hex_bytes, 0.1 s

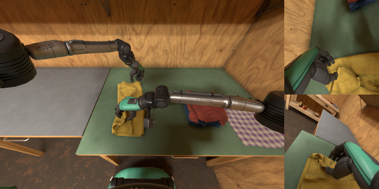R -84 409 228, -26 97 -1, -93 -25 25, 27, tips 15 26 124, 21 68 125, 4 68 125, -12 68 122, -27 70 109. L -42 375 469, -25 97 -1, -82 -21 -53, 27, tips 15 -25 125, 21 -68 125, 4 -68 125, -12 -68 122, -28 -71 109. Base. Head 0 40. Camera 1294, 0 74 68, 100 0 0

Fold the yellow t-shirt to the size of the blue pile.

83684483682B7DA7EFB67800800800800800800800800800800800800800800800800800800800800800B68800800800800800800800800800800800800800800800800800800800800
